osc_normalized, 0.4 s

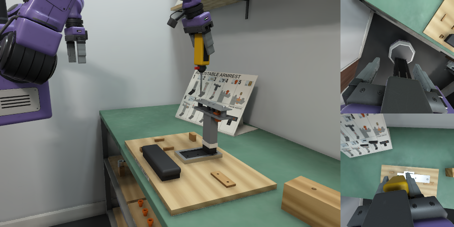R 624 -267 378, 41 -2 -91, -5 -100 0, 46. L 321 139 339, 0 0 -100, 0 -100 0, 94. Base. Camera -57 -896 380, 62 74 -24, 77 -64 0

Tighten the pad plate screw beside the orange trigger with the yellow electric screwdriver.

[-0.081, -0.285, 0.231, 0.000, 0.000, 0.000, 0.30, 0.000, 0.000, 0.000, 0.000, 0.000, 0.000, -1.00, 0.000, 0.000, 0.000]
